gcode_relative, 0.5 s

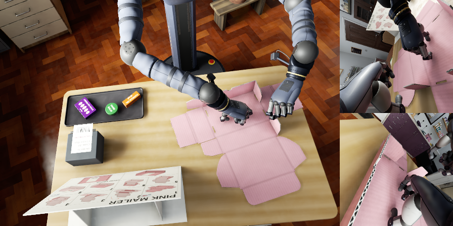R 640 -3 -1, 18 -3 -98, 24 97 2, 29, tips 15 17 107, 16 77 107, 6 44 74, -10 40 66, -21 39 59. L 714 124 102, 48 5 -87, -35 93 -14, 29, tips 16 -16 107, 16 -77 108, 6 -43 74, -10 -40 66, -21 -39 59. Camera 1003 -280 943, -45 4 -89, 28 95 -10

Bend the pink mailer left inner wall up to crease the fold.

T1 G91 G1 X0.0 Y0.0 Z0.0 A0.0 B0.0 C0.0 S27.7
T2 G91 G1 X-45.6 Y57.6 Z-8.4 A-4.6 B11.8 C-3.6 S28.8
